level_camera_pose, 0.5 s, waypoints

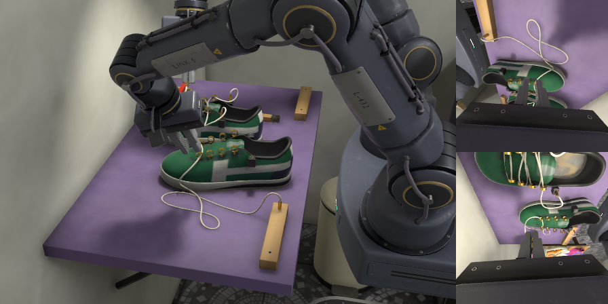R -82 453 999, -4 90 -42, 100 0 -9, 2. L -71 510 825, 30 88 37, -95 27 13, 13. Base. Camera 645, 0 54 84, 100 0 0
R480613500496590458600500491002 L482628456530588537405527513013 B500500500

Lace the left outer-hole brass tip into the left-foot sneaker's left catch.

R485629476514592462596478482000 L483629457
